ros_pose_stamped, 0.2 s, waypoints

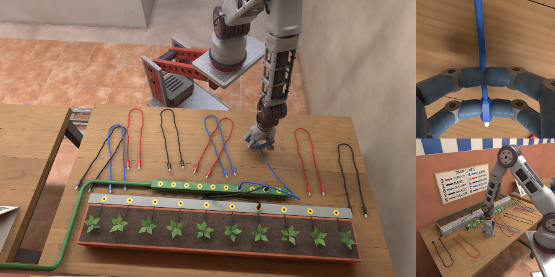R 631 -214 28, -1 1 -100, -54 -84 0, 0, tips 19 -7 129, 18 5 129, -18 11 129, -18 -11 129. Base. Camera 810 -716 939, -33 36 -87, 72 69 1
pose: {position: {x: 0.6310, y: -0.2144, z: 0.0281}, orientation: {x: -0.960, y: 0.281, z: 0.004, w: 0.001}}
gripper: {position: 0.0000}
thumb: {thumb_x: 0.0187, thumb_y: -0.0072, thumb_z: 0.1293}
index: {index_x: 0.0184, index_y: 0.0053, index_z: 0.1292}
middle: {middle_x: -0.0184, middle_y: 0.0111, middle_z: 0.1290}
ring: {ring_x: -0.0184, ring_y: -0.0112, ring_z: 0.1291}
base: {forward: 0.0000, left: 0.0000, turn_left: 0.000}

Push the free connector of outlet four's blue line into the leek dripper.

pose: {position: {x: 0.6313, y: -0.2151, z: 0.0307}, orientation: {x: -0.960, y: 0.281, z: 0.005, w: -0.001}}
thumb: {thumb_x: 0.0187, thumb_y: 0.0078, thumb_z: 0.1188}
index: {index_x: 0.0184, index_y: -0.0177, index_z: 0.1122}
middle: {middle_x: -0.0184, middle_y: -0.0114, middle_z: 0.1134}
ring: {ring_x: -0.0184, ring_y: 0.0113, ring_z: 0.1135}
base: {forward: -0.0002, left: -0.0002, turn_left: 0.000}
